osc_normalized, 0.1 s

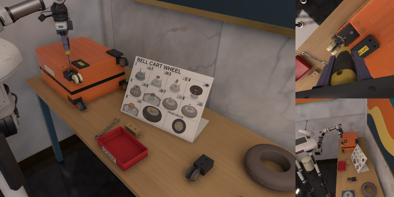R 746 92 340, 0 -1 -100, 84 54 0, 33. Base. Camera -142 -635 745, 79 28 -55, 33 -94 0

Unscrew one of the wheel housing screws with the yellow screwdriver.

[0.000, 0.000, 0.000, 0.000, 0.000, 0.000, 0.99, 0.000, 0.000, 0.000]
